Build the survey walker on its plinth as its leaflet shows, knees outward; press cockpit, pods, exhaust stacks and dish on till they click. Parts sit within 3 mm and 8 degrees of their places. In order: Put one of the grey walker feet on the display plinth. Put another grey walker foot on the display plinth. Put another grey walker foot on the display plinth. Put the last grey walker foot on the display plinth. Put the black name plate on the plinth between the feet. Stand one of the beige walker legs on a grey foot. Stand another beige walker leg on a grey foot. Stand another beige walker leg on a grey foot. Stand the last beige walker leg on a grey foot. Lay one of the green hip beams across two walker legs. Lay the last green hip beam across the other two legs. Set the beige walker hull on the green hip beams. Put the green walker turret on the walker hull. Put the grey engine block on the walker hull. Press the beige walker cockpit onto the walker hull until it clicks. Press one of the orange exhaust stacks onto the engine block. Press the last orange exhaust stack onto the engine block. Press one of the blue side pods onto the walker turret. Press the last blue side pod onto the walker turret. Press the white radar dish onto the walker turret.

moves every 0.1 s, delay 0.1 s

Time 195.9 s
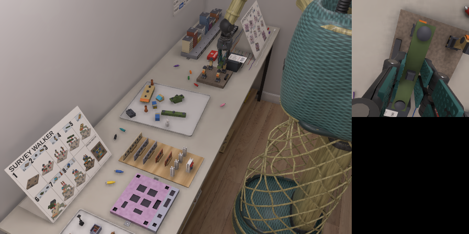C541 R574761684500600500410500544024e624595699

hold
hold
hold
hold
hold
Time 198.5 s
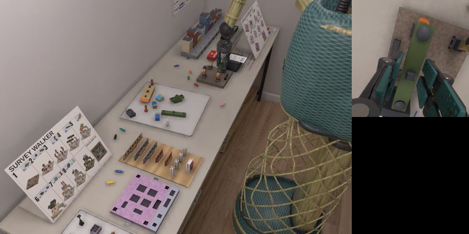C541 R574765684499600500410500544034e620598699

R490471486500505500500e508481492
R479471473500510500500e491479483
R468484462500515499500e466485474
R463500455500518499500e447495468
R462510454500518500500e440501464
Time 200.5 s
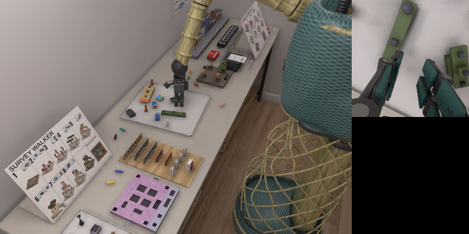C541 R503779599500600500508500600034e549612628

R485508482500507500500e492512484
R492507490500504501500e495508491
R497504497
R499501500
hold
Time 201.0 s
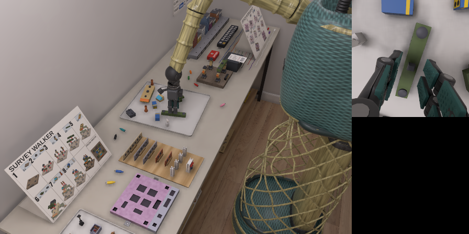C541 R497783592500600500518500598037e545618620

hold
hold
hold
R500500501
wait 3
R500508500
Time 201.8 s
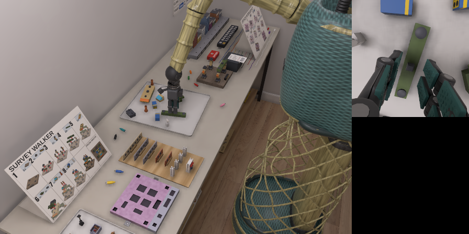C541 R497783593500600500518500598037e545618620

R500516500
R501518500500499500500
R501515500500499500463
R500508500
hold
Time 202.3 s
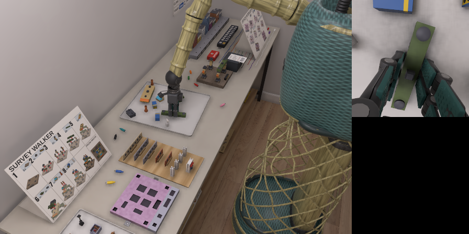C541 R497790593500600500517500598023e543624619

hold
R501499500
R502491503500499500500
R505481510500497500500
R513474524500492500500
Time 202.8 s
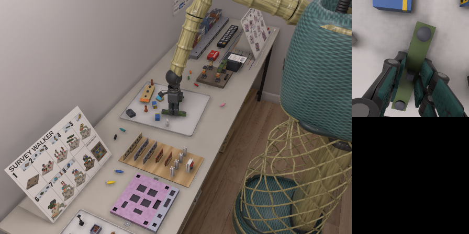C541 R498788594500600500516500599024e543623619

R521473537500486500500e519475540
R525478545499483500500e523479550
R526483549500483499500e524483549
R526484550500482499500e526485548
R527484550500482499500e529486549
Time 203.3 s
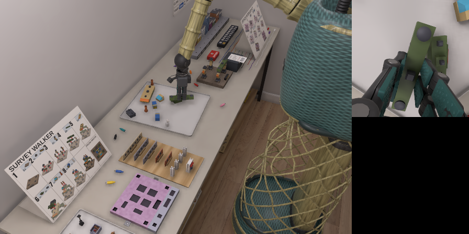C541 R510776616499600500488500599024e554610639

R527485550500482500500e532487549
R527485551500482500500e534489548
R527485551501482499500e538491549
R526484550501482500500e542492548
R527485549500482500500e545494547
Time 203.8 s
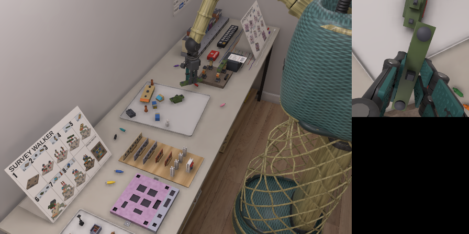C541 R525767644499600500455500589024e572603665

R527484550500482500500e549494546
R528485550501482499500e550497543
R527485549501482500500e553499541
R526485549500482500500
R526486549500482499500
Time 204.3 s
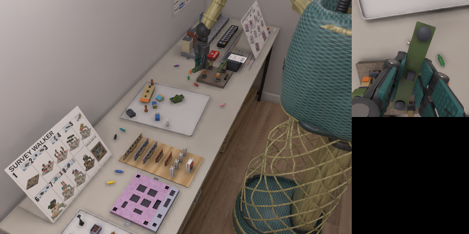C541 R541758674499600499425499566024e607601694

R527492549501482499500e551507530
R525499546501483500500e546511526
R517508534501488500500e527513517
R510514520501493500500
R503513507501496500500
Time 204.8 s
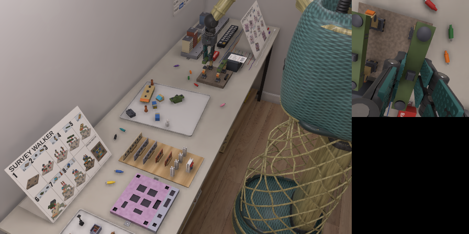C541 R552759694499600500411499545024e626606706

R500508501
hold
hold
hold
hold
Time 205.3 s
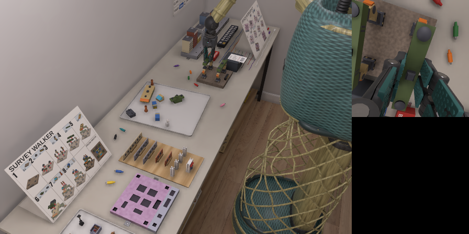C541 R553762695499600500410499543024e625608706

hold
hold
hold
R500499498
hold
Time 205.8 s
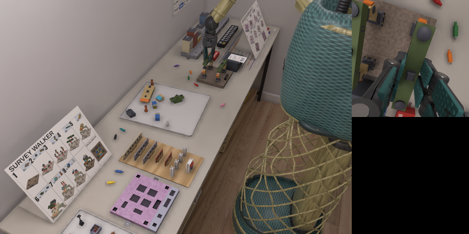C541 R553762695499600500410499543024e625608706

hold
hold
R500501499
R500503499500500499500
R499504499
R499505499
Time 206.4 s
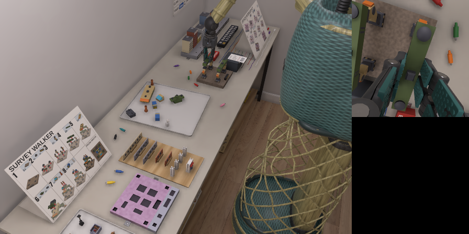C541 R552763695500600500410500543024e624609706

R500507499
R501508499
R500505499
hold
hold
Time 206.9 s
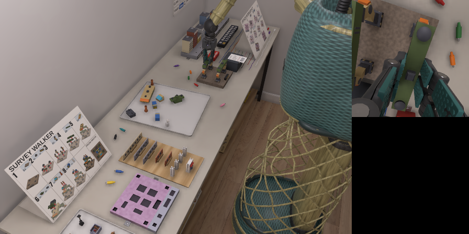C541 R552766695500600500410500543024e622611706

R500502499500500500510
hold
hold
hold
R501497499
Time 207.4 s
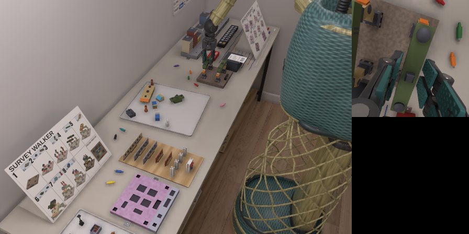C541 R552766695500600500410500543034e622611706

R501487499
R497477498500500500503e512489500
R484471490500499500500e504487496
R470472481500498500505e488489490
R456485475500497500500e468496485
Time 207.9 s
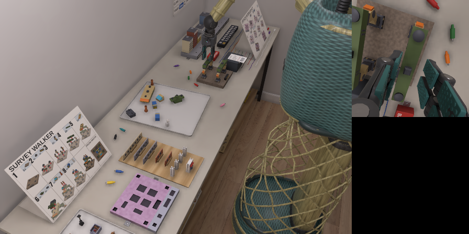C541 R548756692499600500409499542039e623605704

R449501470500496500503e454507482
R449512469500496500500e449515480
R450516470500496500504e450519479
R450517470500496500500e453521479
R449517469500496501504e455522477
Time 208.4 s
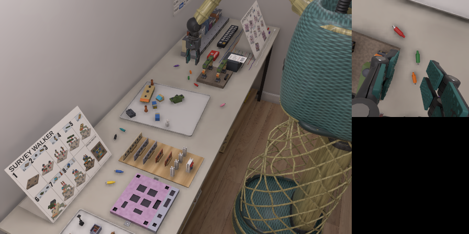C541 R524758678500600500407500537048e602610696

R449518469500496501500e457524476
R449517470500496501504e459526475
R449517470500496501500e461528474
R450518470500496501503e463529472
R450518470500496501500e464532471
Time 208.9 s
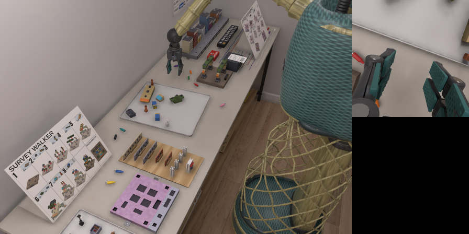C541 R496767662501600500404501529056e578624682

R449517470500496501504e466532469
R449517470500497501500e467535467
R451517471501497502500e471535467
R458516475501497502500
R466513480500497501503
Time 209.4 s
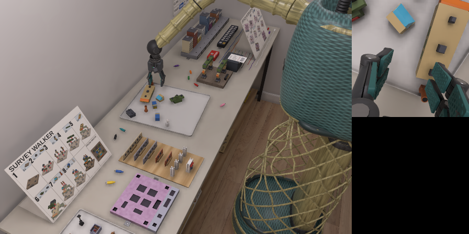C541 R468777646501600500403501523063e559643665

R478509487500498501500
R489508494
R495505498
hold
hold
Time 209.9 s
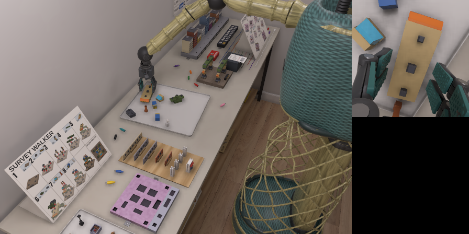C541 R458782639500600500402500520066e553653656

R500499501
hold
hold
R500500501
hold
hold
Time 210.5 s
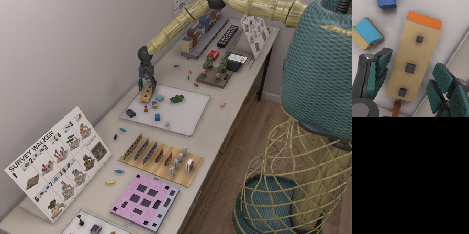C541 R457782640500600500402500520066e553653656

hold
R500509500
R500517500
R501519500
R501516500500500500460
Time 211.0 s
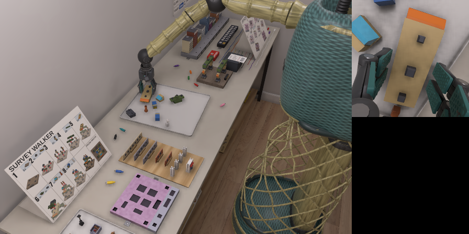C541 R457787640500600500402500520066e553656655

R500509500500500500460
R500502500500500500460
R501500499500500500490
R501498499500500500490
R501487500500499500490
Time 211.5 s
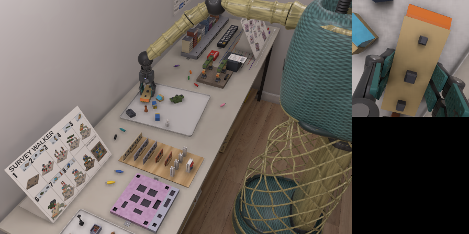C541 R458790640500600499402500520056e552659655

R503474502
R516462508500494500500e513465522
R532458514500489500500e524456535
R544464521500485500500
R552474525500482499500
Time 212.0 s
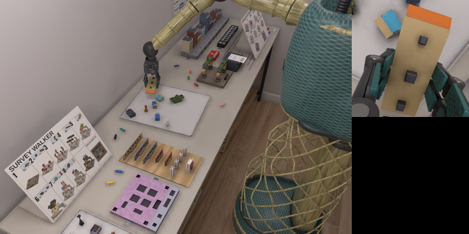C541 R470773646499600501400499505056e561639668

R555482526499480499500
R556486526499480499500
R557487527500480499500e542481539
R557487527500480499500
R557488527500480499500
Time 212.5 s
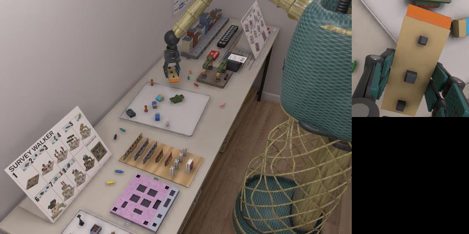C541 R497766659499600500404499471056e579627684

R557488527500479499500
R557488526500479499500e552487532
R556488526500480499500e555491531
R554488525500481499500e555493528
R550489524500482499500e553495524
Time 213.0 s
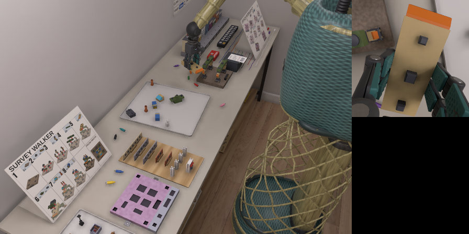C541 R528760673498600500422499438056e607619702

R546490522500484499500e550497520
R542491519500485499500e548499517
R538491517501486499500e544501514
R534493516501488499500
R530495514500490499500
